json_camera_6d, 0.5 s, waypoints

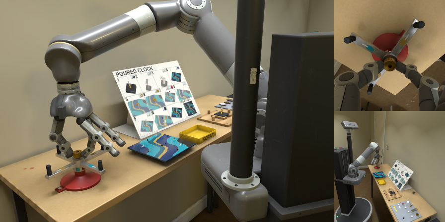R -264 116 839, 2 95 30, 100 1 -9, 23, tips 0 -23 176, 30 126 155, 0 23 178, -30 123 158. Base. Camera 1315, -2 -95 -30
{"arm": {"position": [-0.264, 0.116, 0.839], "rotation": [0.087, -0.301, 0.949, 0.996, 0.005, -0.090], "gripper": 0.023, "thumb": [0.000, -0.023, 0.176], "index": [0.030, 0.126, 0.155], "middle": [0.000, 0.023, 0.178], "ring": [-0.030, 0.123, 0.158]}, "base": [0.000, 0.000, 0.000]}

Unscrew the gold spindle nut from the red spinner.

{"arm": {"position": [-0.264, 0.116, 0.840], "rotation": [0.506, -0.270, 0.819, 0.862, 0.134, -0.488], "gripper": 0.043, "thumb": [0.000, -0.035, 0.176], "index": [0.030, 0.125, 0.156], "middle": [0.000, 0.032, 0.177], "ring": [-0.030, 0.124, 0.158]}, "base": [0.000, 0.000, 0.000]}
